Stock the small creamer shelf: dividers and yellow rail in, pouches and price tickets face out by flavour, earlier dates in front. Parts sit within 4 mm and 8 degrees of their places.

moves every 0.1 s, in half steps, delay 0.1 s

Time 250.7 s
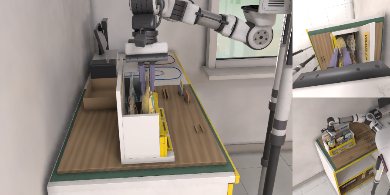C523 R500580445502598483401500489012e521536543

R498564501
R502538499
hold
hold
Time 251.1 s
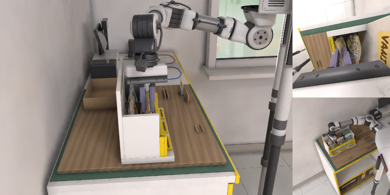C523 R500592445502598483401500488012e520540544

hold
hold
hold
hold
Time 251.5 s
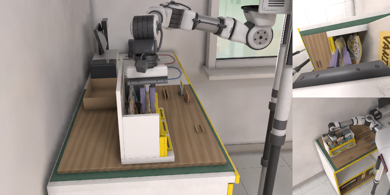C523 R500592445502598483401500488012e520540544

hold
hold
hold
R499512503502500499500
R498524505504500500500
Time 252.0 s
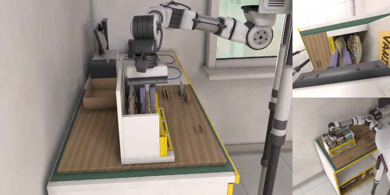C523 R500592445502598483401500488012e520540544

R498530505
R501524502
R501514502
hold
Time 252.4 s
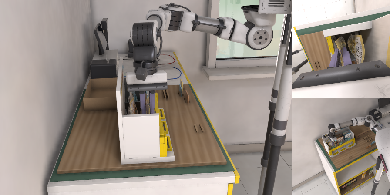C523 R500597446502599485401500488012e520542544

hold
hold
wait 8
R500500500502500499515
hold
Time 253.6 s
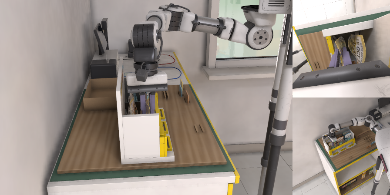C523 R500597446502599485401500488012e520542544

hold
hold
hold
hold
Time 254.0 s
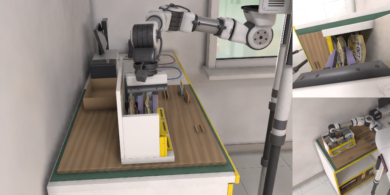C523 R500597446502599485401500488027e520542543

hold
hold
hold
hold
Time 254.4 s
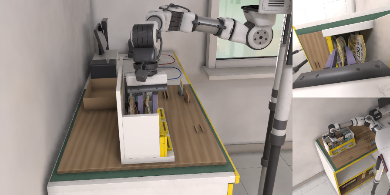C523 R500597446502599485401500488027e520542543

hold
hold
hold
hold
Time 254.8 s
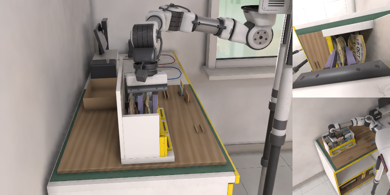C523 R500597446502599485401500488027e520542543

hold
R500496500
R498480501
R498458501
R499442498
R502436499
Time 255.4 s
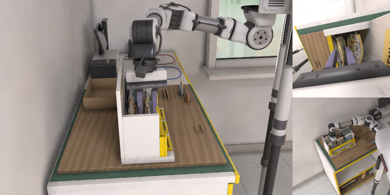C523 R500593447502599485401500488027e520540543

R506438504498504501500
R517444514496510500508
R538460535494522501500
R558482555493532499515
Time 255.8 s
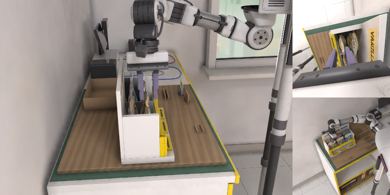C523 R502579448501599483400500493027e522532548

R568498570491538500500e501496601
R567508579489542501514e502510609
R560516587487546501500
R552520593486550504507e523500615
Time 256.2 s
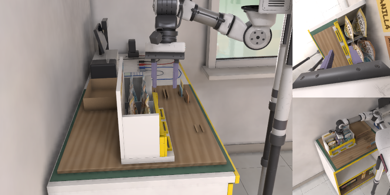C523 R514579461495597478402499517049e522532564

R540524596486550504500e530502612
R527528600487550506507e538500610
R513530604490552507500
R500530606490552507506
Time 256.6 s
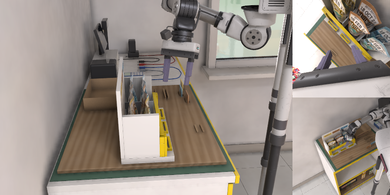C523 R522583481483594472414499551063e528531588

R487532605491552509500
R474532605491552509506
R461532602492550510500
R451532600494548511500
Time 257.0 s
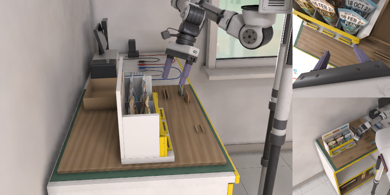C523 R519591506465590475443500582075e544531612

R443532595497548512500
R436530591497546512500
R433528588496544511500
R433524584498540510500
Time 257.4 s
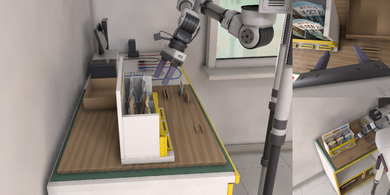C523 R506597525451586486473500596075e552534622

R444520570500532509500
R460514552501522506500
R480508529502512504500
hold
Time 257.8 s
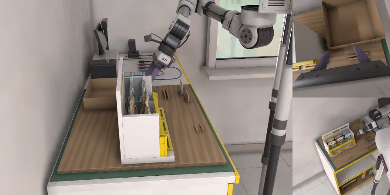C523 R496601537445583496493500600075e555536625

hold
hold
B496499500
B487496500
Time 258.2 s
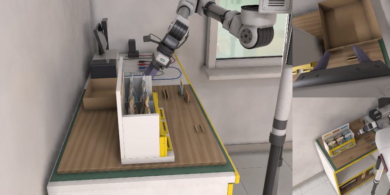C523 R496601539444583497495499600075e555536625

B473492500
B460487500
B449483500
B443481500
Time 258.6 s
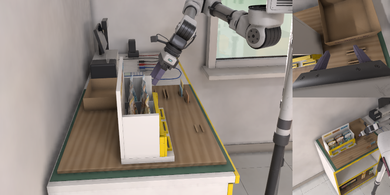C523 R505602538445583497494499600075e565536625

B441481500
B443482500
B449484500
B458486500
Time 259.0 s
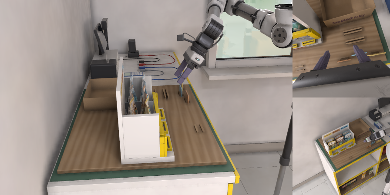C523 R531601538444583497494499600075e591536624

B470490500
B484495500
hold
hold
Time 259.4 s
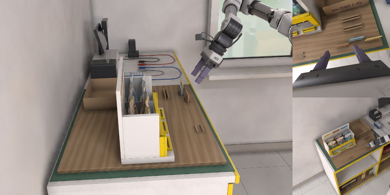C523 R546601537444583497494499600075e605536624

hold
hold
hold
hold
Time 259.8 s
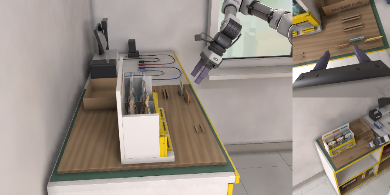C523 R545601537444583497494499600075e605536624

R500504500
R503516501
R503530501
R503538501
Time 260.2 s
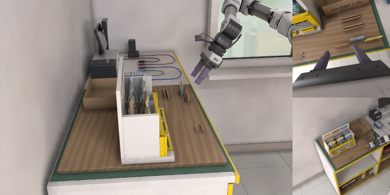C523 R545603537444583497494499600075e604538624

R500534500498500501500
R500520500
hold
hold
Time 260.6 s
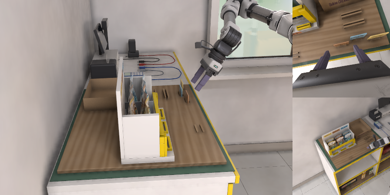C523 R545609537444583497495500600075e603541624

hold
hold
hold
R499500503
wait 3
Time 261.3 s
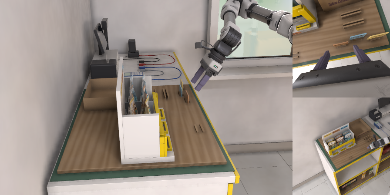C523 R545609538444583497495500600075e603541625

R488518499500498500496
R479536497500498500494
R474542497
R477538498
